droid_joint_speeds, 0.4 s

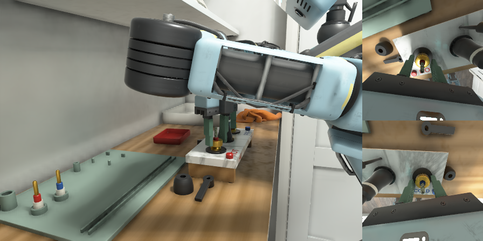R joints 139 33 -97 121 106 -85 68, 399 -104 94, -1 -1 -100, 32 -95 1, 42. L joints 134 33 -91 124 -77 89 -116, 387 100 94, 1 0 -100, -45 -89 -1, 42. Torso joints 358. Base. Camera 179 714 287, 44 -87 -21, -89 -44 -3

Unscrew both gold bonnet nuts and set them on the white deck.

[0.15, -0.02, -0.17, 0.00, 0.07, 0.14, 1.81, 0.76, -0.12, 0.00, 0.12, 0.01, -0.06, 0.11, -1.83, 0.76, 0.001, 0.000, 0.000, 0.000]
